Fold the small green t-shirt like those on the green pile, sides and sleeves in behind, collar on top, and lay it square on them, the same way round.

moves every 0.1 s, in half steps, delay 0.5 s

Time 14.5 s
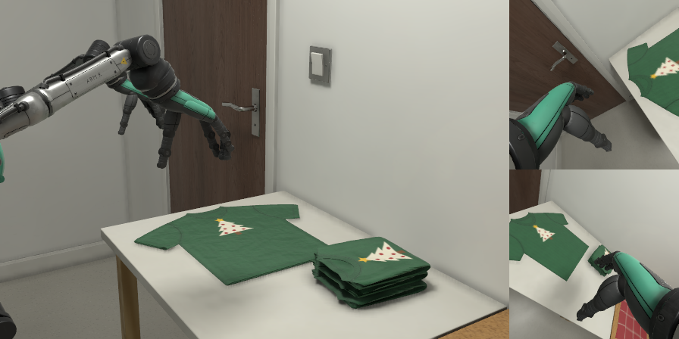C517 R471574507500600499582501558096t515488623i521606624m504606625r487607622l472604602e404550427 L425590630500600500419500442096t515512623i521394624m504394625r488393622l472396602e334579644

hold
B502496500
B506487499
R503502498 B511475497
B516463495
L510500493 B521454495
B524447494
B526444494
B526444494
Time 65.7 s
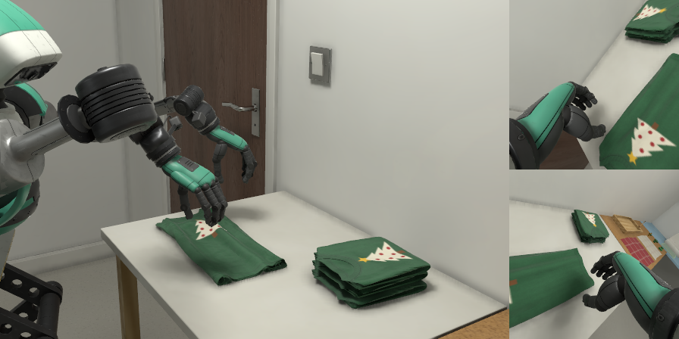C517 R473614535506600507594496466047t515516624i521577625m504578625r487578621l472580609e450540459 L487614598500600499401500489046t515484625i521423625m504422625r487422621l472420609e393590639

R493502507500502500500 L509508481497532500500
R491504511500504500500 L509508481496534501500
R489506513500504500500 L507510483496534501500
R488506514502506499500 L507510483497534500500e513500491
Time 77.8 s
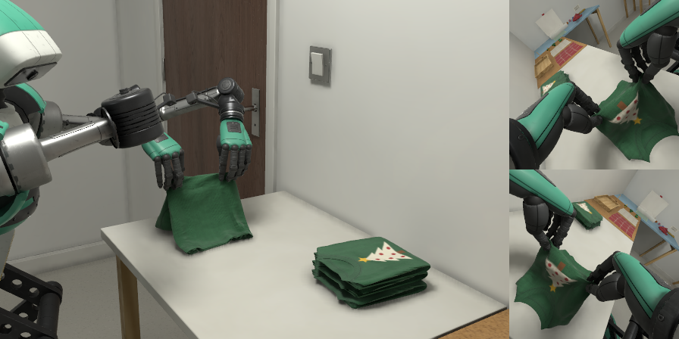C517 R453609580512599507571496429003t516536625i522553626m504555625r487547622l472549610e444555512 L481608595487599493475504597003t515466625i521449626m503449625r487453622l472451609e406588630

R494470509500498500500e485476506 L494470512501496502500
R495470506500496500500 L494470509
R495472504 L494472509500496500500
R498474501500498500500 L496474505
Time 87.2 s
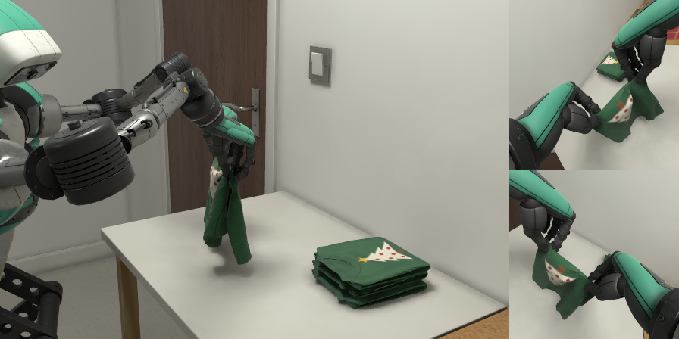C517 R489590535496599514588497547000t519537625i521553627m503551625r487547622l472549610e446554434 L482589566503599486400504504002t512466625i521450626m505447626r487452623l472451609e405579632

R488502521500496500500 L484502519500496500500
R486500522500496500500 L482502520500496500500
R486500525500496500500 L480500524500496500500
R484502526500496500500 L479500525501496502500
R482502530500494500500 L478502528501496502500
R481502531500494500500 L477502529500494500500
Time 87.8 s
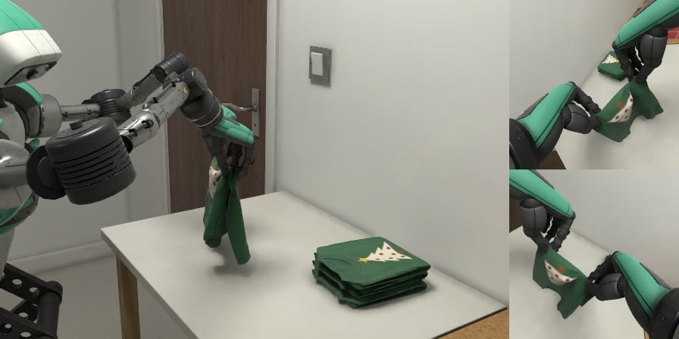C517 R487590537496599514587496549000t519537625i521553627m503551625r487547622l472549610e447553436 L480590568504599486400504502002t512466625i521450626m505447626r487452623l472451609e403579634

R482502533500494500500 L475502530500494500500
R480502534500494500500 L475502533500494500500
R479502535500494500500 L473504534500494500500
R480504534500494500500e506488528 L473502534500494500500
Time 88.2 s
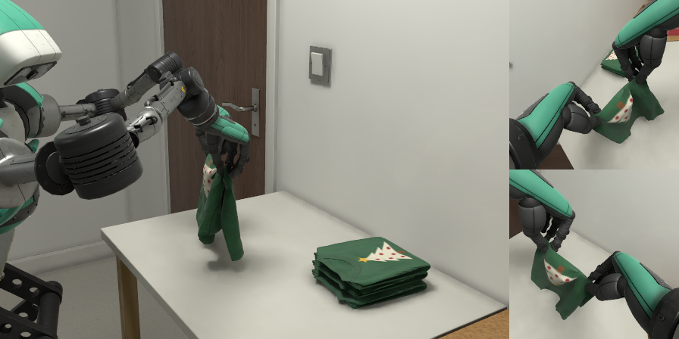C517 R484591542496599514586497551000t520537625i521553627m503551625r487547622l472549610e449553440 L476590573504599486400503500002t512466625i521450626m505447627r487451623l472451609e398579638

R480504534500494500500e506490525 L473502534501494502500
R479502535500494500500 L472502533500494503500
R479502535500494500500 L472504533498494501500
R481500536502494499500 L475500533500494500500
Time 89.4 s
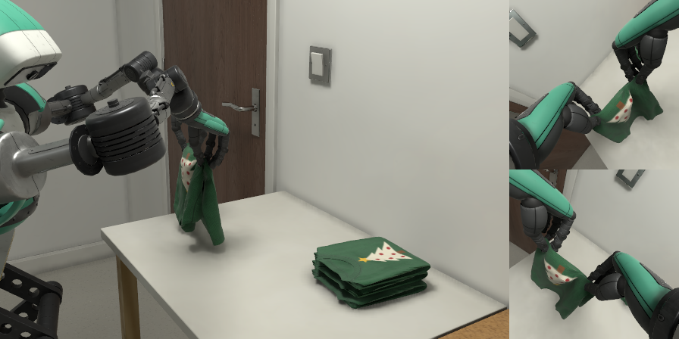C517 R472593564494599513578497562000t520537625i521553627m503551625r487547622l472549610e455551458 L460592593505599487401503486002t511466625i521450626m505447627r487451623l472451609e373578649

R494500509500498500500 L491500509500498500500
hold
R500500500
hold
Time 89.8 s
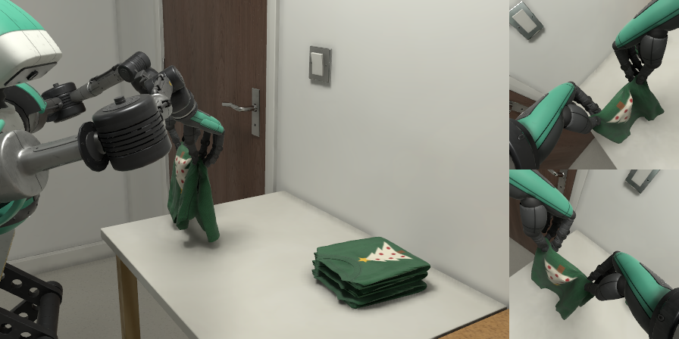C517 R469593570493599513576497565000t520537625i521553627m503551625r487547622l472549610e455550462 L456593599506599487402504483002t511466625i521450626m505447627r487451623l472451609e365577650

hold
hold
hold
L500498500
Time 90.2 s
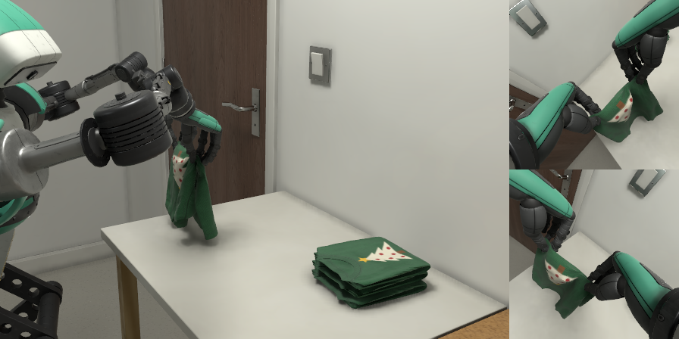C517 R468594572493599513575497566000t520537625i521553627m503551625r487547622l472549610e455550463 L454593600506599487402503482002t511466625i521450626m505447627r487451623l472451609e364576650

hold
hold
hold
hold
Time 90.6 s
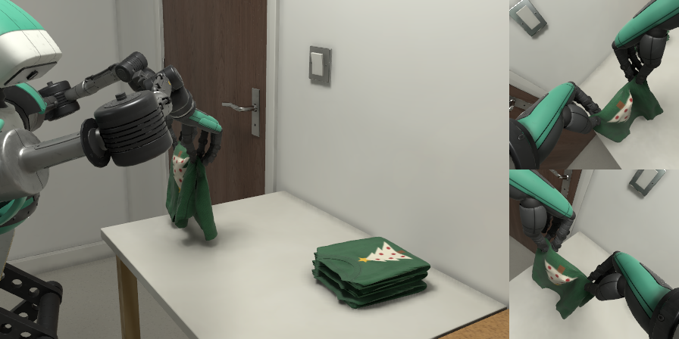C517 R468594572493599513575497566000t520537625i521553627m503551625r487547622l472549610e455550464 L454593600506599487402503482002t511466625i521450626m505447627r487451623l472451609e364576650

hold
R502502496503500500500 L502500496503500500500
R507504493504500502500 L507500493506500501500
R509508489507500503500 L510500490507500503500
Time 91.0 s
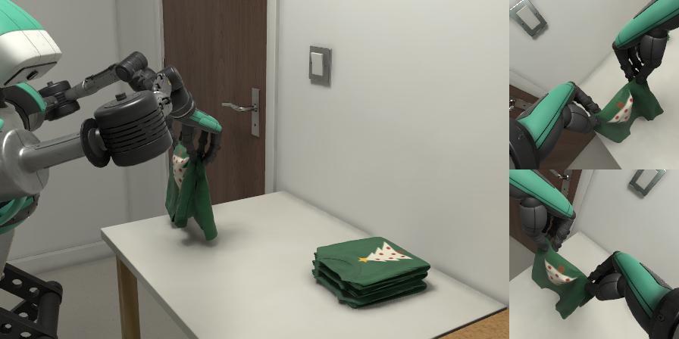C517 R468594572493599513575497566000t520537625i521553627m503551625r487547622l472549610e455550463 L455593600506599487402503482002t511466625i521450626m505447627r487451623l472451609e364576650

R511508487508500504500 L511500487508500504500
R511510487508500504500 L511500487508500504500e537500493
R511510487508500504500 L512498486508500504500e537498493
R512510486508500504500 L512498486511500505500
R514510485511500505500 L514498485511500505500
R515512484511500505500 L514500482511500505500
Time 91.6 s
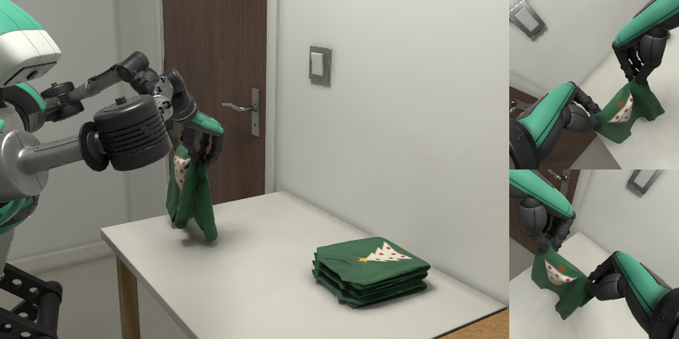C517 R469595570492598516576495565000t520537625i521553627m503551625r487547622l472549610e455552460 L456593599505599490402503482002t511466625i521450626m505447627r487451623l472451609e370578650

R515512484511500505500 L516500481510500503500
R515510484 L516502481507500503500
R515506484 L514504482
R515504484 L515504484
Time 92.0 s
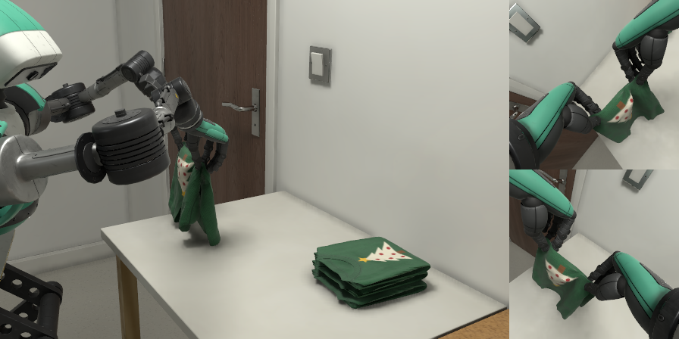C517 R472598567488596524576493565000t520537625i521553627m503551625r487547622l472549610e455556454 L459593596501600498402500482002t511466625i521450626m505447627r487451623l472451609e378578648

R515504484 L515504484
R515504484 L515504484
R517502483 L515502484
R517502485e495498486 L515502484
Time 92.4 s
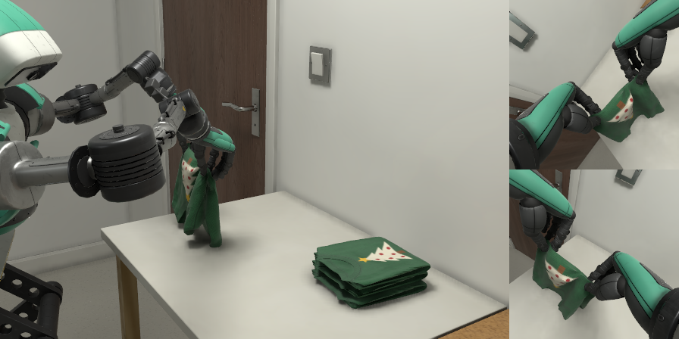C517 R475600565486595528576492564000t520537625i521553627m503551625r487547622l472549610e455560449 L462593593498600503402499482002t511466625i521450626m505447627r487451623l472451609e386578645

R515502487 L515502484
R514502485 L515502487
R514502485 L512502486
R513500488 L512502486
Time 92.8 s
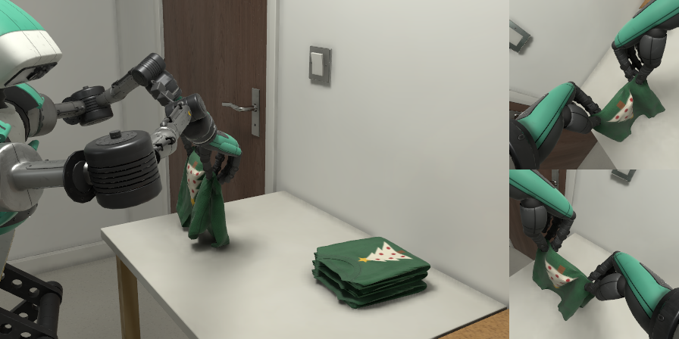C517 R479601561486595528576492564000t520537625i521553627m503551625r487547622l472549610e454561446 L466595589498600503402499482002t511466625i521450626m505447627r487451623l472451609e391579642

R513500488 L512502486
R511502487 L510500490
R509502489 L509500491
R509500491 L509500491
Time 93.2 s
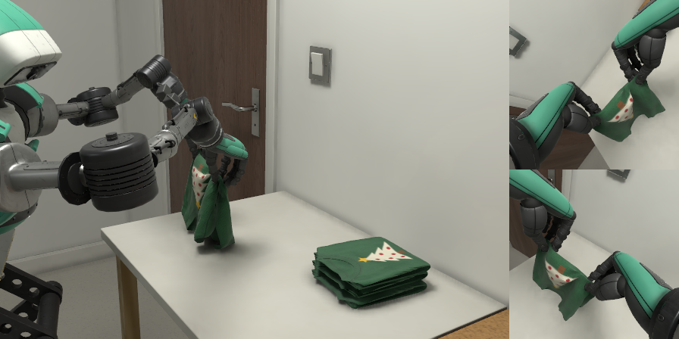C517 R482601558486595528576492564000t520537625i521553627m503551625r487547622l472549610e453561444 L469595586498600503402499482002t511466625i521450626m505447627r487451623l472451609e394579640

R507500493 L507500493
L504500495
hold
hold
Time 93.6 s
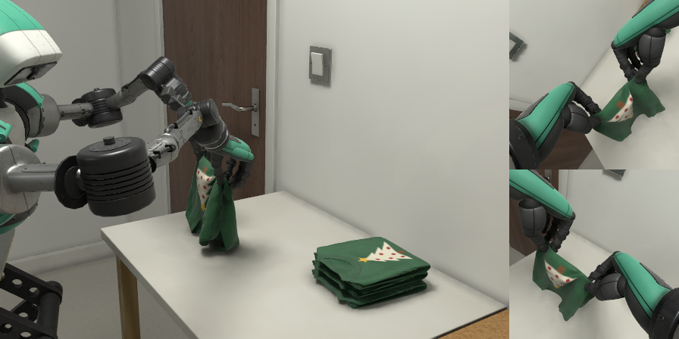C517 R485602555486595528576492564000t520537625i521553627m503551625r487547622l472549610e453562442 L472596583499600503402499482002t511466625i521450626m505447627r487451623l472451609e397579638

hold
R500498500
hold
hold
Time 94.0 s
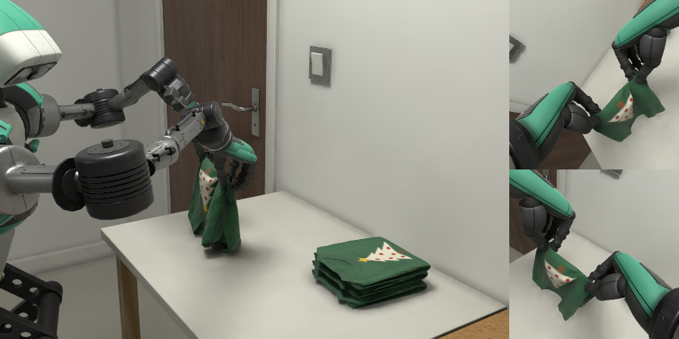C517 R486602554486595528576492564000t520537625i521553627m503551625r487547622l472549610e452562442 L473596582498600503402499482002t511466625i521450626m505447627r487451623l472451609e399579637

hold
hold
hold
R504492502495500496500 L502498503493500497500
R508486504489500495500 L507498507488500494500
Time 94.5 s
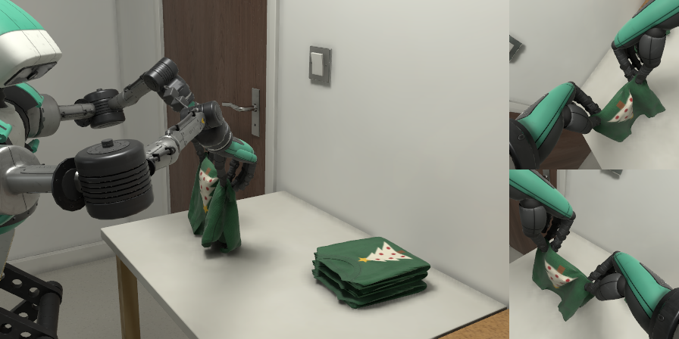C517 R486602554486595528576492564000t520537625i521553627m503551625r487547622l472549610e452562442 L473596582499600503402499482002t511466625i521450626m505447627r487451623l472451609e399579637

R511484509485500493500 L510502510485500493500
R513484511484500492500 L513504511484498492500
R514486509486500491500 L515506511484498492500
R516488508486500491500 L515506511486500491500
R517490510487500492500 L515508511486500491500
R517492510490500493500 L515510511487500492500
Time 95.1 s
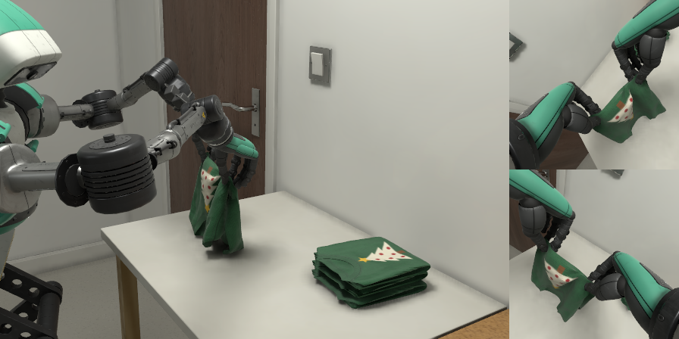C517 R488599555490597520576494565000t520537625i521553627m503551625r487547622l472549610e453560445 L475596583502600495402501482002t511466625i521450626m505447627r487451623l472451609e396581639

R518500512493500493500e503488525 L518514512491500494500
R520510510495500496500e504494522 L521516512495500496500
R523516511498500497500 L523520511496498495500
R523520511 L521524509
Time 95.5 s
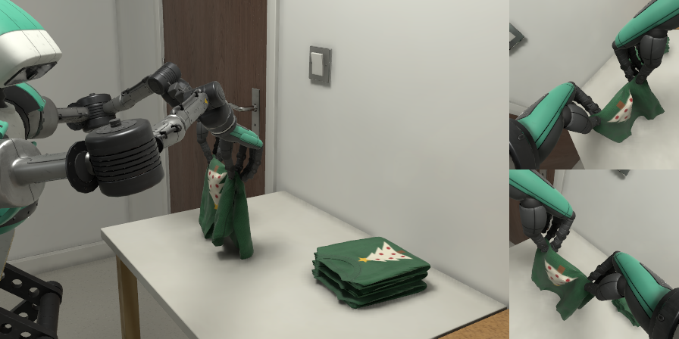C517 R491597556495599511576496565000t520537625i521554627m503551625r487547622l472549610e455556452 L478597585508599485402505482002t511466625i521450626m505447627r487451623l472451609e391584641

R524520512499500496500 L523524511498500497500
R524522512 L525524511498500497500
R524524512 L524526512
R525524511500500497500 L524526512499498496500
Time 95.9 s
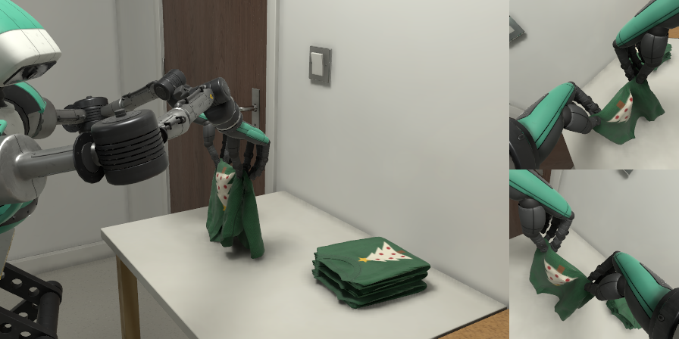C517 R496599559499600507575496566000t520537625i521554627m503551625r487547622l472549610e456555457 L483601587512597480402508481002t511466625i521450626m505447627r487451623l472451609e389586642

R525526511 L525528511
R525528511 L525528511e505506496
R525530511502500499500 L525528511502500499500e508504497
R525532511504500499500e503514515 L527528513503500498500
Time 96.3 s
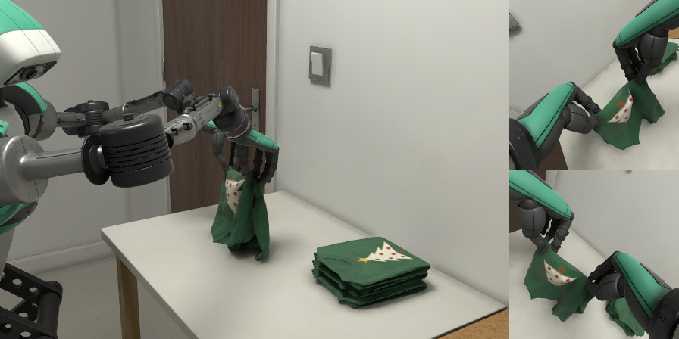C517 R501604561500600506575495566000t520537625i521554627m503551625r487547622l472549610e457558460 L488606590513597479402509481002t511466625i521450626m505447627r487451623l472451609e390588641

R527532513506500498500 L528528512504500499500
R527532513507500500500 L525528511504500499500
R526538508508500501500 L524530510507498500500
R527534510508502501500 L525526511507498500500
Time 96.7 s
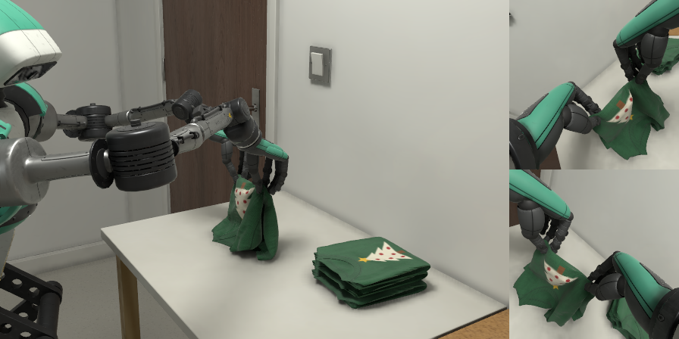C517 R508611564501600507575494566000t520537625i521554627m503551625r487547622l472549610e458562464 L494614593515597479403511480002t511466625i521450626m505447627r487451623l472451609e391590640

R525534511508502501500 L526526508507500500500
R524534510507500500500 L524526510506500501500
R524532510507500500500 L523526511506500501500
R523528511 L523524511
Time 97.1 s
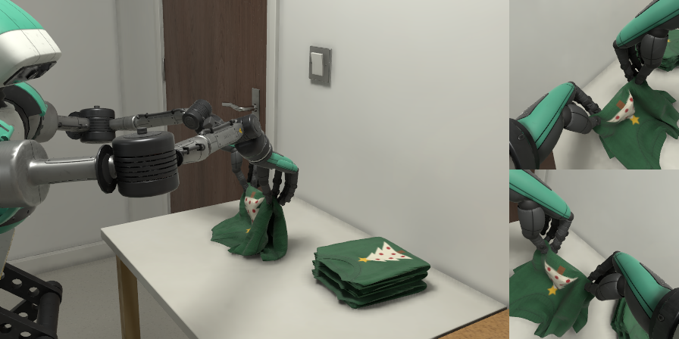C517 R514619567501599512575491565000t520537625i521554627m503551625r487547622l472549610e459566467 L500620595515597483403512480002t511466625i521450626m505447627r487451623l472451609e394592638

R523526511503500500500 L523524511503498500500
R523524511 L521524509
R521522509 L520522508502500499500
R519520509 L519520509
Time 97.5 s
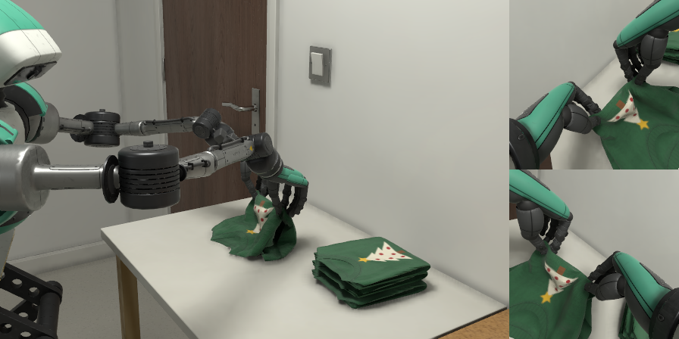C517 R519626569500598517576489564000t520537625i521554627m503551625r487547622l472549610e459572471 L506626598514598488402512481002t511466625i521450626m505447627r487451623l472451609e397593635

R519518509 L517518510
R516518508 L516518508
R515518507 L515518507
R515516507 L515516507
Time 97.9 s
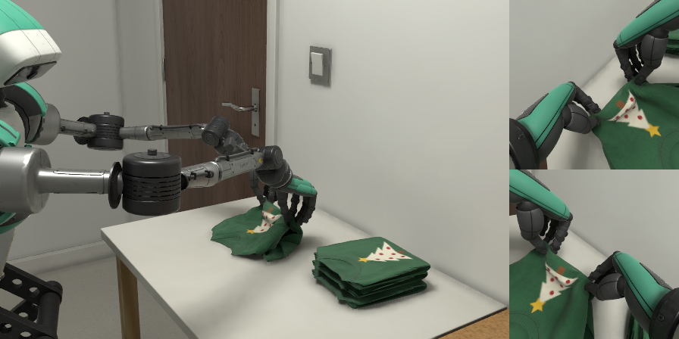C517 R524631572500598518576488564000t520537625i521554627m503551625r487547622l472549610e459576476 L510631600514598489403512481002t511466625i521450626m505447627r487451623l472451609e400595632

R513512508i497474488 L515512507
R511512505 L511510505
R507506503 L507506503
hold
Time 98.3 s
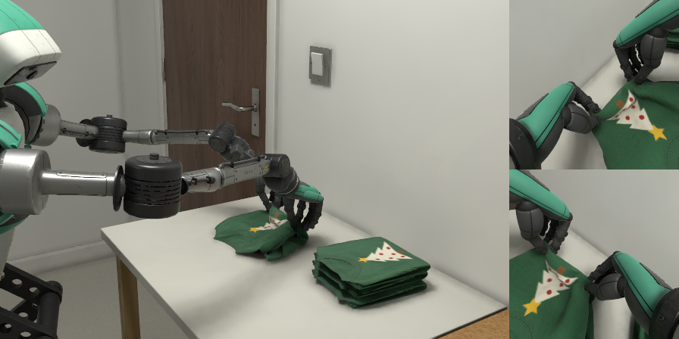C517 R527635573500598518576488564000t520537625i521554627m503551625r487547622l472549610e458579482 L513634602514598489403512481002t511466625i521450626m505447627r487451623l472451609e402596630

hold
hold
hold
hold
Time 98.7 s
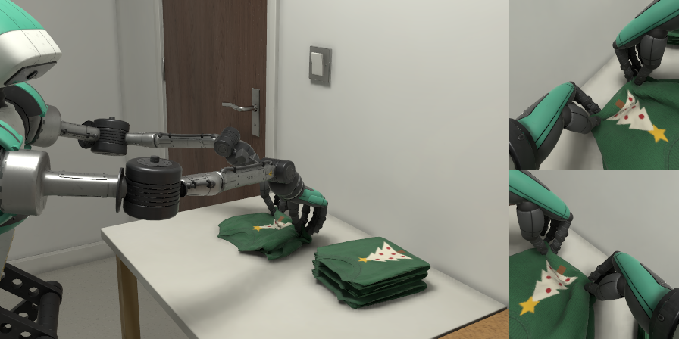C517 R529637574500598518576488564000t520537625i521553627m503551625r487547622l472549610e457581486 L516637603514598489403512481002t511466625i521450626m505447627r487451623l472451609e404597628

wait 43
R501500502t500536482i497476489m502493496r500501500l500502500 Lt507464484i497520491m499512494r501500499l500499500
R504498502t498520491i499493497m501503498r500508501l498508501 L503498500t506479492i499506497m499501497r500493500l498491501
R505496504t496496498i500511500m501511500r499517501l498519501 L507498503t504502499i500487501m499485500r500485500l499479501
R507496503t495483499i499518499m500515500r499525500l500523500 L508496504t504514500i500480501m501482499r499475501l500478500
R508496504t495479500i499517499m500519501r500519499 L508494504t503518500i499479498m501484498r501481499
R508492504i500512499m500513501 L508492504t501515500l501492499
